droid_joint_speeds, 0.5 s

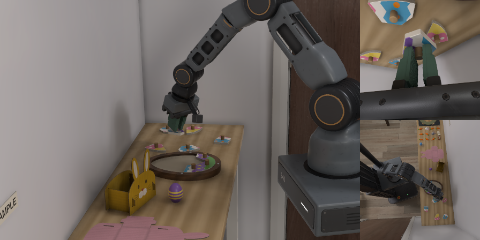R joints 46 33 103 -11 23 22, 418 -385 92, 19 -31 -93, 85 53 0, 11. Torso joints 481. Base. Camera 617 1336 690, -12 -94 -32, -99 13 -3

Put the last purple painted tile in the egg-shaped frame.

[-0.28, -0.16, 0.28, -0.69, 0.27, 1.87, 1.00, 0.000, 0.000, 0.000, 0.000]
